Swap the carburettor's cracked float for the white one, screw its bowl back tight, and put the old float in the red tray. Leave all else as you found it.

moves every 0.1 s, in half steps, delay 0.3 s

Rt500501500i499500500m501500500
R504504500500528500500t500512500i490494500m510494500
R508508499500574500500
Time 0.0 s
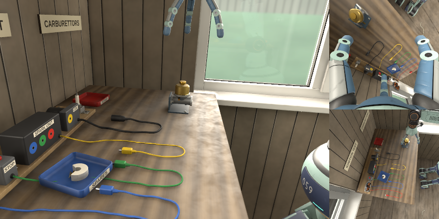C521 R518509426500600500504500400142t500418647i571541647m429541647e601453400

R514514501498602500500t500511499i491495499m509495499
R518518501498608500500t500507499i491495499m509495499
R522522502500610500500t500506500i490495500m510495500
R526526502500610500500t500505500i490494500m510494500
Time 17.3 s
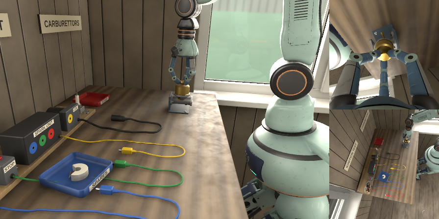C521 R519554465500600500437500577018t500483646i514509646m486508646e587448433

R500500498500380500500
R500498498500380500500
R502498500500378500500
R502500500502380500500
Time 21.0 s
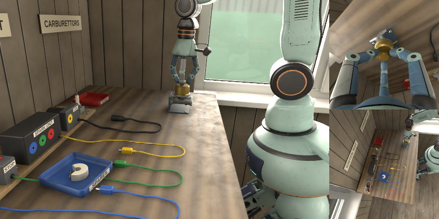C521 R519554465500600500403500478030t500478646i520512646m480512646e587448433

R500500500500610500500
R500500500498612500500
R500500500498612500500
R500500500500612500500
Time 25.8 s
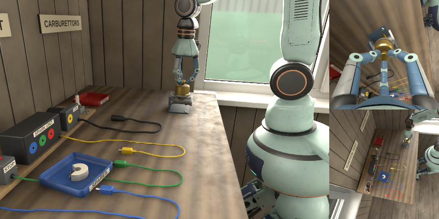C521 R519554465500600500541500409018t500483646i514509646m486508646e587448433

R502500500500450500500i491493495
R502500500500414500500
R500500500500436500500t500509496i490493494m512494494
R500500502500476500500t500511495i488492493m513493493
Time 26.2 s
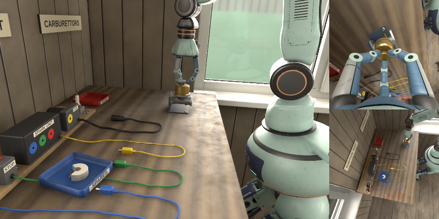C521 R519554465500600500545500411018t500483646i515508646m486508646e587448433

Rt500509496i490493494m511494494
Ri491493495m511494495
Rt500507497i492494496m509495496
R500500500500502500500t500502499i497498499m503498499
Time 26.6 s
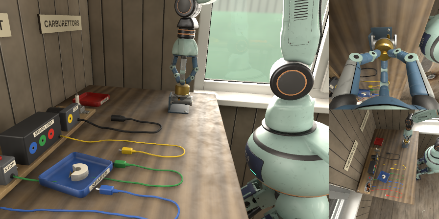C521 R519554465500600500578499437018t500483646i515508646m486508646e587448433

R500500500500512500500t500499500i501501500m499500500
R500500500500550500500t500497500i503502500m497502500
R500500500500588500500t500497500
R500500500500608500500
R500500500500612500500m497501500
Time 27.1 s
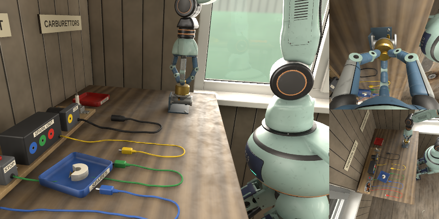C521 R519554465500600500572500431021t500481646i516509646m485509647e587448433

R500500500500610500500t500499500i501501500
R500500500500612498500t500499500i501501500
R500500500500612498500
R500500500500612500500
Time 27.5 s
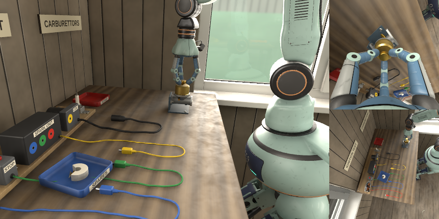C521 R519554465500600500501500400026t500479646i518511646m482511647e587448433

R500500500498612500500i501500501
R500500500498612500500
R500500500500610500500
R500500500500610500500
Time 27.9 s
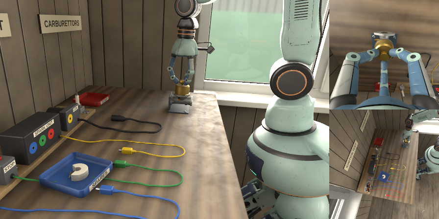C521 R519554465500600500427500432029t500478646i519511646m481511647e587448433

R500500500500612500500
R500500500500612500500
R500500500498612500500
R500500500498612500500
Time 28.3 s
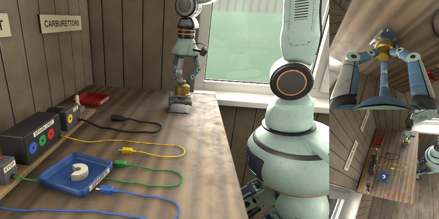C521 R519554465500600500400500498029t500478646i520511647m481511647e587448433

R500500500500612500500
R500500500500610500500
R500500500500612500500
R500500500498612500500
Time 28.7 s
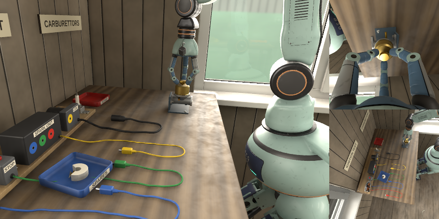C521 R519554465500600500432500573029t500478646i520511647m481511647e587448433

R500500500498612500500
R500500500500612500500
R500500500500612498500
R500500500500610500500
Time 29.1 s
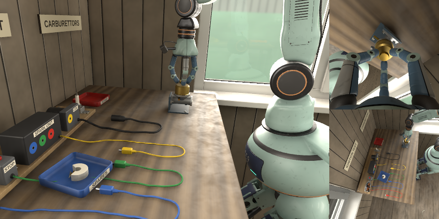C521 R519554465500600500519500598029t500478646i520511647m481511647e587448433

R500500500500612500500
R500500500500612500500
R500500500500610500500
R500500500500604500500t500504501i495497500m505497500
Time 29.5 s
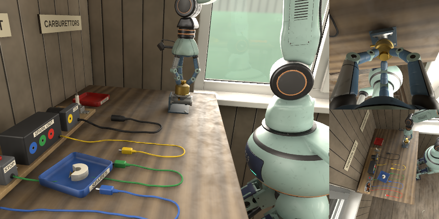C521 R519554465500600500579500561029t500478646i520511647m481511647e587448433

R500500500500564500500
Rt500505500i495497499
Rt500506500i494497500m505497500
R500500500500498500500t500503498i496498498m504498498
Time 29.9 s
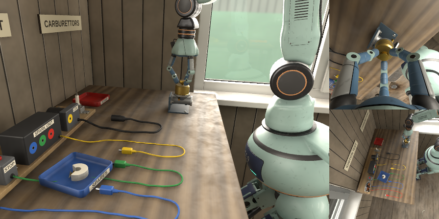C521 R519554465500600500599500484028t500479646i519511647m481511647e587448433

Rt500508496i490494494m510494494
R500500500500488500500t500512493i484491490m516491490
R500500500500448500500t500510495i488493493m513493493
R500498500500404500500t500509496m512494494
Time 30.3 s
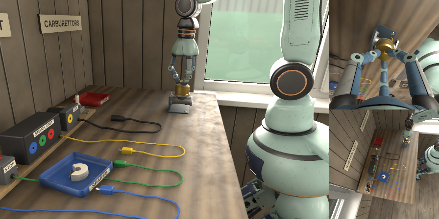C521 R519554465500600500597500474020t500482648i516509648m484509648e587448433

R500498500500384500500t500509496i488492493m513493493
R500500500500382500500t500511495i486491492m515493492
R500498500500380500500t500512494i485490491m516492491
R500498500500380500500t500513494i484490490m517491490
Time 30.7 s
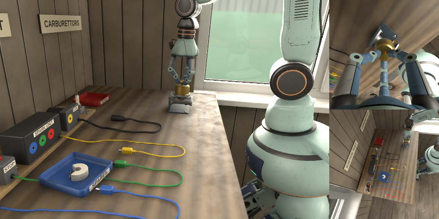C521 R519554465500600500597500523018t500483646i514509646m485508647e587448433

R500498500500380502500
R500498500500380502500
R500498500500378500500
R500498500502380500500
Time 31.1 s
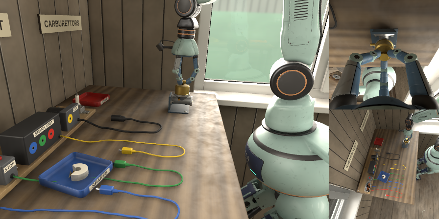C521 R519554465500600500553500585018t500483646i514509646m485508646e587448433

R500498500502380500500
R500498500500378500500
R500498500500380500500
R500498500500378500500
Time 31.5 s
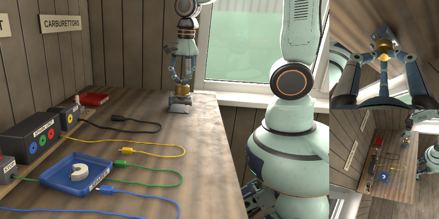C521 R519554465500600500467500594018t500483646i514509646m485508646e587448433

R500498500500378500500i484490491m518492490
R500498500500380500500
R500498500500380500500
R500498500500380500500
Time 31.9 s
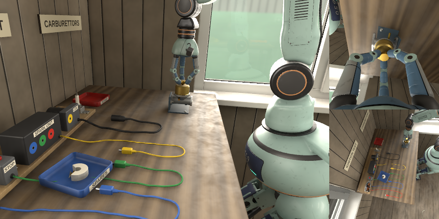C521 R519554465500600500405500532018t500483646i514509646m485508646e587448433

R500498500500380502500
R500498500500380502500
R500498500502378500500
R500498500502378500500
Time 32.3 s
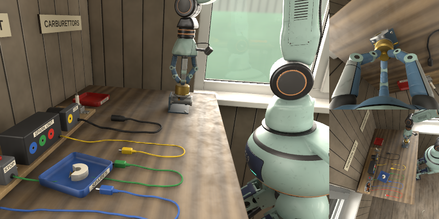C521 R519554465500600500416500446018t500483646i514509646m485508646e587448433

R500498500500378500500
R500498500500388500500
R500500500500428500500
hold
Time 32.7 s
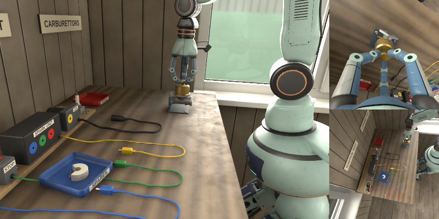C521 R519554465500600500490500400018t500483646i515509646m485508646e587448433

Rt500510495i487490492m515494492
Rt500508497i489492494m513495494
R502498500500492500500
R502498500500450502500
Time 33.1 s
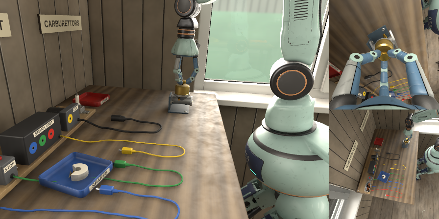C521 R519554465500600500543500410018t500483646i514509646m485508646e587448433

R500500500500414502500t500509496
R500500500500434500500t500510495i487491493m515494492
Rt500511494i485491491m516493491
Rt500510496i487492493m515494493
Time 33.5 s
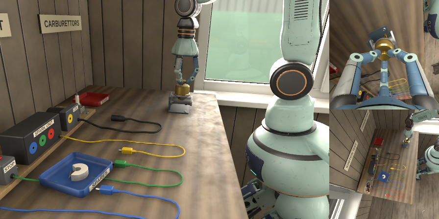C521 R519554465500600500563500423018t500483647i515508647m485509647e587448433

R502498500500500500500t500508497i488492494m513495494
Rt500506498i491494496m510496496
R500500500500502500500t500502499i497498499m503499499
R500500500500512500500t500499500i501501500m499501500
R500500500500552500500t500497500i503502500m497502500
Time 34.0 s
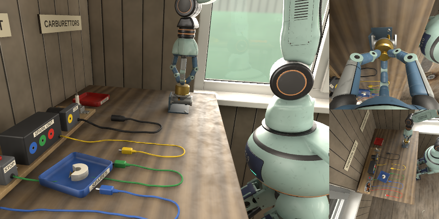C521 R519554465500600500578500437018t500483647i515508647m485509647e587448433

R500500500500594500500t500496499i503502499m497502499
R500500500500614500500
R500500500500616500500i502501500m498501500
R500500500500618500500t500499500
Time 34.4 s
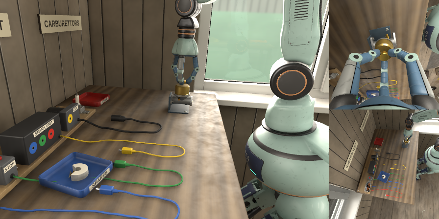C521 R519553465500600500559500419023t500480647i517509647m483510647e587448433

R500500500498616500500i501501500
R500500500498616500500m499500500
R500500500498620498500
R500500500500618498500
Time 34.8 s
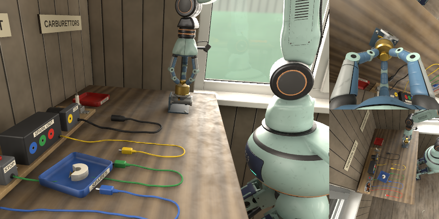C521 R519553465500600500466500406028t500478646i519511647m481511647e588448432

R500500500500616500500
R500500500500616500500
R500500500498610500500t500504500i496498500m504498500
R500500500498568500500
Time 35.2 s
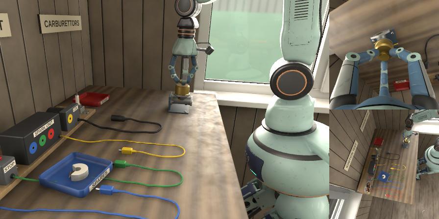C521 R519553465500600500410500457029t500478646i519511646m481511646e587448433

Ri496498500m504498500
R500500500500500500500t500504500i496498500m504497500
Ri500499500m500499500
Rt500499500i499499499m502499499
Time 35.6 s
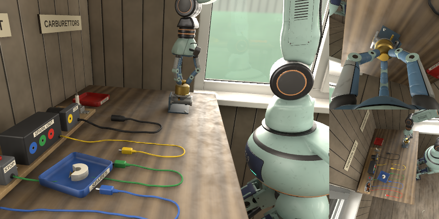C521 R519553465500600500402500519022t500481646i516510646m484510647e587448433

R500500500500490500500t500504498i493496496m508496496
R500500500500448500500t500509495i486492493m514492492
R500500500502406500500t500513494i484491491m517491490
R500500500502388500500
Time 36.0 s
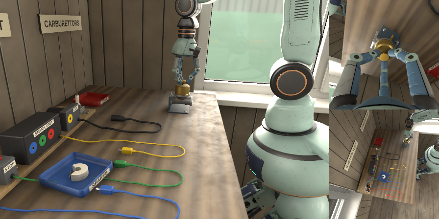C521 R519553465500600500402500517021t500482647i516509647m484509647e587448433

R500500500500382500500t500511495m516492492
R500498500500382500500i486491492
R500498500500384502500
R500500500500382502500i486490492m516492491
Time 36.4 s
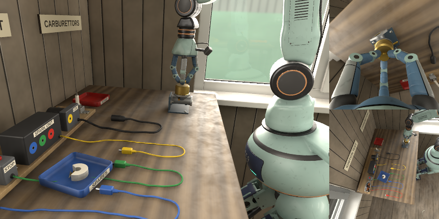C521 R519554465500600500419500442018t500483646i514509646m485508646e587448433

R500500500500382500500
R500500500502382500500
R500500500502384500500
R500500500500382500500
